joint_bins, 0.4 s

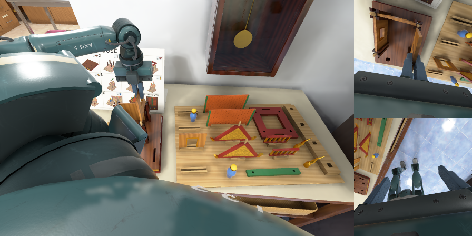R joints 125 44 -98 110 -60 97 -114, 382 -166 455, 0 0 -100, 0 -100 0, 110. L joints 108 107 -111 117 -96 89 62, 282 491 236, 0 0 -100, 77 -64 0, 5. Torso joints 464. Base. Head 49 49. Camera 81 59 629, 44 50 -75, 75 -66 0

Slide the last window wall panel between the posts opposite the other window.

128 128 128 128 128 128 128 255 125 127 124 127 126 121 128 1 128 128 128 128 128 128
